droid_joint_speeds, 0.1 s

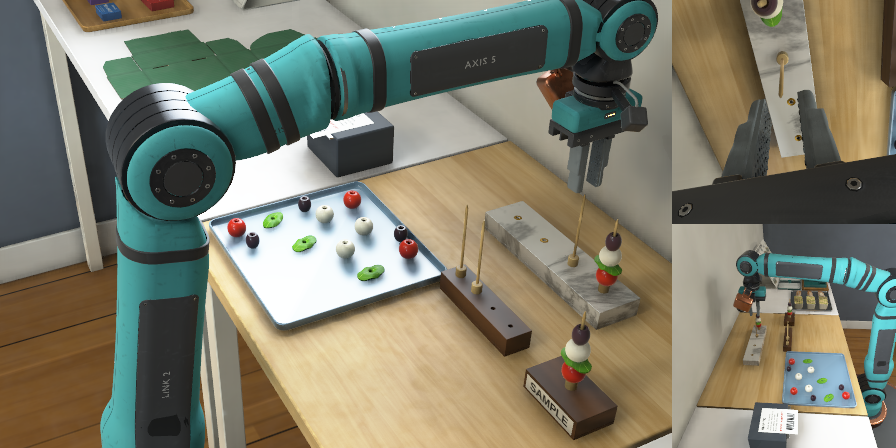R joints 5 2 85 0 92 -97, 677 -56 173, 0 -1 -100, -100 -4 0, 22. Camera -93 -864 834, 37 74 -57, 90 -44 0

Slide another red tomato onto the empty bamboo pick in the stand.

[-0.24, -0.30, 0.39, -0.05, -0.09, -0.20, 0.80]
